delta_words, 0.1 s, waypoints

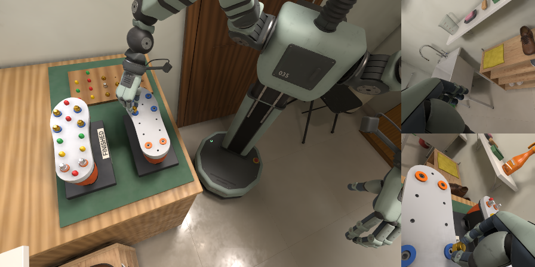R -135 533 408, 0 100 0, -37 0 -93, 4, tips 13 28 105, 14 51 106, 6 38 53, -9 37 47. L 350 357 76, 0 100 0, 38 0 92, 81, tips 13 10 103, 18 -89 104, 3 -89 105, -11 -90 102. Base. Camera 737, 13 84 52, 99 -15 0

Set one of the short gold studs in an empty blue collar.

R down 4 cw 1 close 4t500511497i501489496m500500500r500499500 L right 0 tipaway 0 B500500500
